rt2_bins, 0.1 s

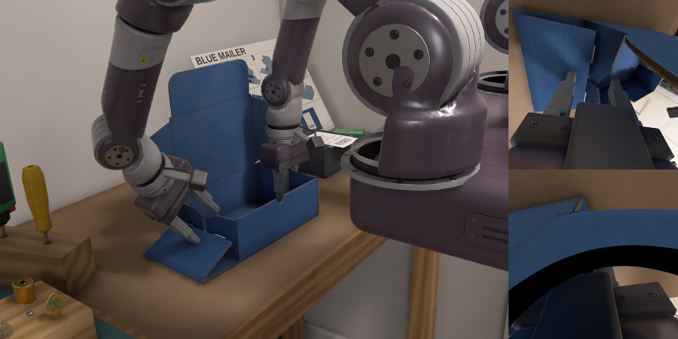R 451 -136 869, 0 0 -100, -5 -100 0, 13. L 461 96 911, -4 -61 -79, -3 -79 61, 51. Base. Camera -138 663 1300, 60 -72 -35, -78 -63 -5

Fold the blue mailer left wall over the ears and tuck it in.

0 128 128 128 128 128 128 255 128 134 135 129 128 128 116 128 128 128
